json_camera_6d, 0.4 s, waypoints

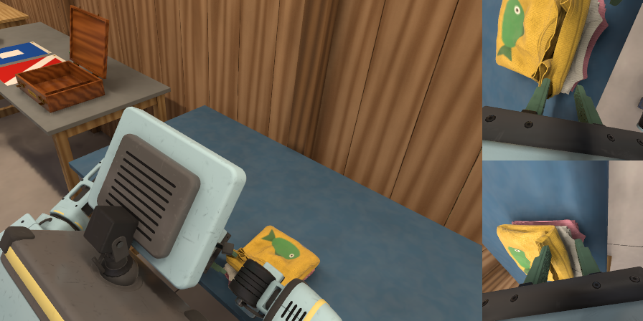R 61 325 916, 19 43 88, -63 74 -22, 40. L -37 264 993, 45 55 70, -56 79 -26, 40. Base. Camera 872, 3 -81 -58
{"right": {"position": [0.061, 0.325, 0.916], "rotation": [0.753, 0.514, -0.410, -0.630, 0.744, -0.223], "gripper": 0.040}, "left": {"position": [-0.037, 0.264, 0.993], "rotation": [0.697, 0.272, -0.663, -0.558, 0.787, -0.263], "gripper": 0.040}, "base": [0.000, 0.000, 0.000]}

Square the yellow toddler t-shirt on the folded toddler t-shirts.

{"right": {"position": [0.040, 0.334, 0.892], "rotation": [0.743, 0.520, -0.420, -0.665, 0.640, -0.384], "gripper": 0.040}, "left": {"position": [-0.059, 0.273, 0.970], "rotation": [0.708, 0.262, -0.655, -0.621, 0.673, -0.402], "gripper": 0.040}, "base": [0.000, 0.000, 0.000]}
